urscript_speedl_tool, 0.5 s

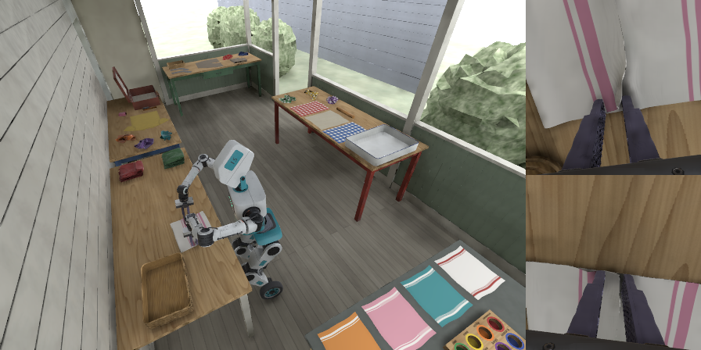R -667 1484 1320, -9 99 -12, 91 13 40, 22. L -553 1484 1070, -13 99 -2, 90 13 41, 22. Base. Camera 1506, -3 64 77, 100 5 0

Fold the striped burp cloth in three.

speedl(in_tool([-0.010, 0.060, -0.022, -0.05, 0.03, 0.00]), a=5) # right
rq_move(199) # right
speedl(in_tool([0.008, 0.057, -0.023, -0.06, -0.02, 0.00]), a=5) # left
rq_move(199) # left
set_base([0.000, 0.000, 0.000])
